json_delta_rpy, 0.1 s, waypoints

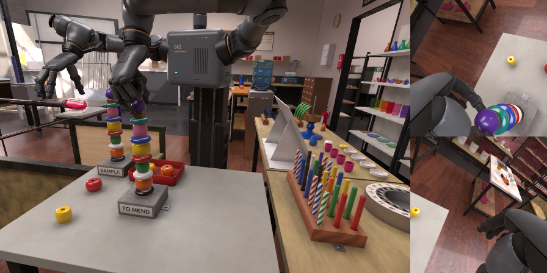R 552 -248 308, 0 0 -100, 100 0 0, 96, tips 17 -13 122, 29 106 123, 6 107 125, -18 107 121. L 591 108 308, -38 14 -91, -91 12 40, 18, tips 19 -22 123, 25 -68 124, 6 -45 63, -14 -43 57. Camera 1006 491 401, -86 -40 -31, -43 90 3

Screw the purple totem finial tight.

{"right": {"position": {"x": 0.1, "y": -1.7, "z": -0.5}, "rotation": {"roll": 0.1, "pitch": 0.0, "yaw": 0.1}}, "left": {"position": {"x": -0.3, "y": -0.6, "z": -0.1}, "rotation": {"roll": -0.1, "pitch": 0.5, "yaw": 4.0}, "grip": 0.02, "thumb": {"thumb_x": -1.7, "thumb_y": -29.0, "thumb_z": -9.0}, "index": {"index_x": -1.9, "index_y": 25.3, "index_z": -10.1}, "middle": {"middle_x": 0.0, "middle_y": 0.5, "middle_z": 0.3}, "ring": {"ring_x": 0.2, "ring_y": 0.9, "ring_z": -0.1}}}
